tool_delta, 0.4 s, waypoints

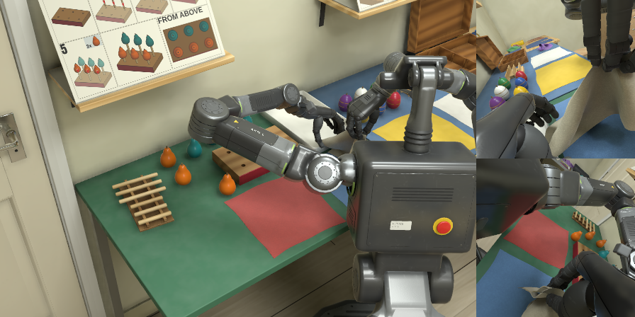R 358 931 1274, 1 100 0, -92 1 -39, 0, tips 15 39 123, 21 53 127, 5 55 125, -13 47 122, -28 49 109. L 294 1020 1383, 32 92 -21, -83 17 -53, 62, tips 15 -8 124, 21 -85 125, 4 -86 125, -13 -86 122, -28 -88 110. Base. Camera 1083, 0 62 78, 100 0 0

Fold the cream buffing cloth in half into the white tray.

R500500500499500500499t505535481i497475488m499489495r500500500l500500500 L500502507504500500499t499501500i500499501m500500500r500500500l500498499 B500500500
